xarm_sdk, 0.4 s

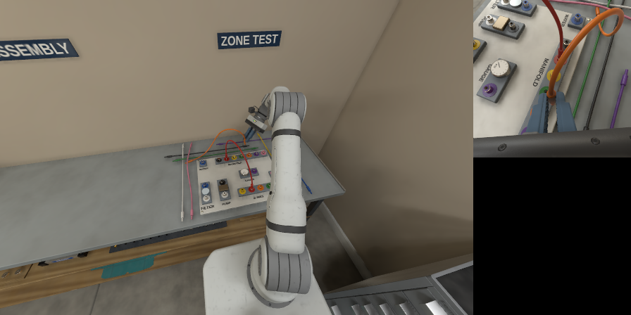R 644 -69 125, -25 59 -77, 91 42 3, 10. Base. Head -13 46. Camera 2 132 675, 68 -16 -72, -22 -97 0
arm.set_servo_cartesian([644.2, -69.3, 125.0, 178.1, -39.8, 116.3])
arm.set_gripper_position(77)
base.move(0.0, 0.0, 0.0)
head.move(-12.9, 45.9)

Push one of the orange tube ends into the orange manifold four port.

arm.set_servo_cartesian([620.3, -90.1, 90.4, 178.5, -45.3, 122.4])
arm.set_gripper_position(3)
base.move(-0.2, 0.0, 0.0)
